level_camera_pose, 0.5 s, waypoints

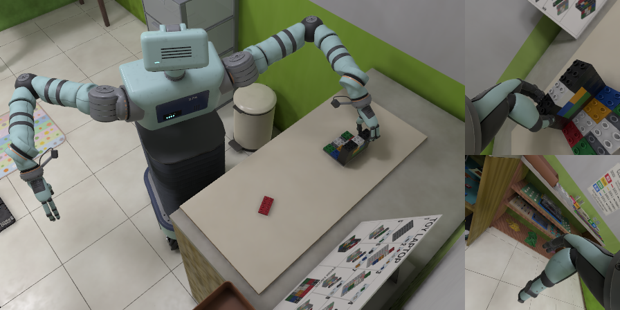R -578 1070 604, 1 100 0, 41 0 -91, 81, tips 13 -10 103, 18 89 104, 3 90 105. L 453 986 827, 8 100 -1, -61 6 79, 26, tips 12 -21 103, 20 -60 105, 6 -60 105. Base. Camera 1892, 0 80 60, 100 0 0
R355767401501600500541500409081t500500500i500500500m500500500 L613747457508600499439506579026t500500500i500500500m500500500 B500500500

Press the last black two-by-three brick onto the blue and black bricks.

R356767401500600500541500409081 L613747457508600500439505579033t500505500i500496500m500496500
